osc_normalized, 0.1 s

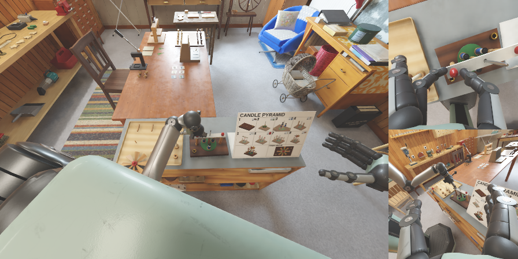R 426 -283 445, 25 93 -27, 94 -30 -14, 126, tips 0 -75 145, 23 74 147, 0 74 147, -23 74 147. L 525 172 147, 31 1 -95, 5 -100 1, 23, tips 0 22 145, 23 -91 138, 0 -19 147, -23 -91 138. Base. Head 22 56. Camera 119 24 835, 52 21 -83, 38 -93 0

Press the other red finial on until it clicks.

[0.000, 0.000, 0.000, 0.000, 0.000, 0.000, -1.00, 0.000, 0.000, 0.000, 0.000, 0.000, 0.000, 0.000, 0.000, 0.000, 0.000, 0.000, 0.000, -0.006, -0.001, 0.029, 0.000, 0.000, 0.000, 0.64, 0.000, 0.000, 0.000, 0.000, -0.010, -0.008, 0.000, 0.000, 0.000, 0.000, -0.013, -0.009, 0.000, 0.000, 0.000, 0.000, 0.000]
